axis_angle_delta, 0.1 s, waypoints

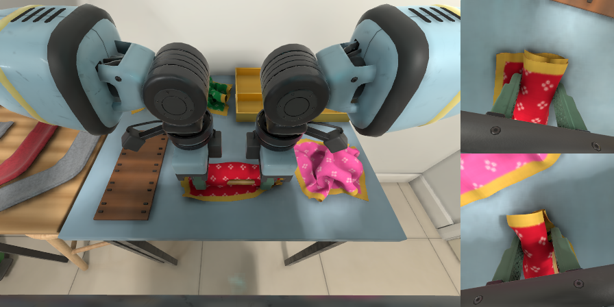R 439 -70 17, -1 0 -100, -100 0 1, 36. L 442 59 17, 0 -1 -100, 100 0 0, 42. Base. Head 0 54. Camera 245 0 363, 58 0 -81, 0 -100 0

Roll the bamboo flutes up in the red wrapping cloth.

right position: 0.1 0.0 -0.1; gripper: 3.3
left position: -0.1 0.0 0.0; rotation: 0.30 -0.95 0.00 0.9; gripper: 4.2
base: 0.0 0.0 0.0
head: -0.4 0.0
